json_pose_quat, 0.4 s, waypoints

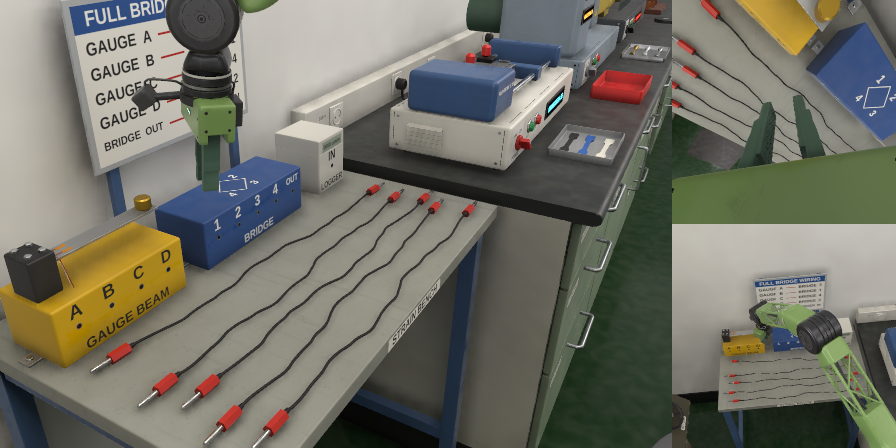R 1058 60 185, 11 -4 -99, 46 -89 8, 24. Base. Camera 831 842 542, 5 -88 -47, -100 -5 0
{"arm": {"position": [1.058, 0.060, 0.185], "rotation": [0.032, 0.970, 0.237, 0.048], "gripper": 0.024}, "base": [0.000, 0.000, 0.000]}

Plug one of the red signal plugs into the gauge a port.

{"arm": {"position": [1.115, 0.160, 0.100], "rotation": [0.037, 0.903, 0.416, 0.097]}}
